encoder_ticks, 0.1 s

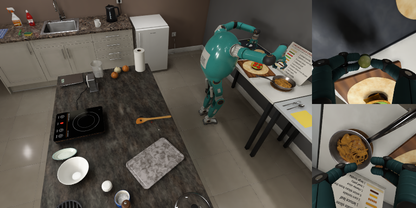R joints 76 96 -58 118 95 -85 -87, 409 -377 1051, 20 -6 -98, -61 77 -17, 26, tips 0 -22 129, 12 21 131, -12 21 131. L joints 77 58 -63 105 -94 92 35, 450 184 949, 1 0 -100, 89 -45 1, 20, tips 0 21 130, 12 -16 131, -12 -16 131. Torso joints 486. Base. Camera -1049 -1829 2151, 11 71 -69, 99 -16 0
2918,3146,1384,3390,3126,1086,1058,26,0,-22,129,12,21,131,-12,21,131,2927,2707,1335,3237,983,3092,2451,20,0,21,130,12,-16,131,-12,-16,131,486,0,0,2048

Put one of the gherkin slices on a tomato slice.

2918,3146,1384,3390,3126,1087,1057,26,0,-22,129,12,20,130,-12,21,131,2967,2616,1326,3221,977,3115,2568,5,0,18,128,12,-13,130,-12,-14,130,486,0,0,2048
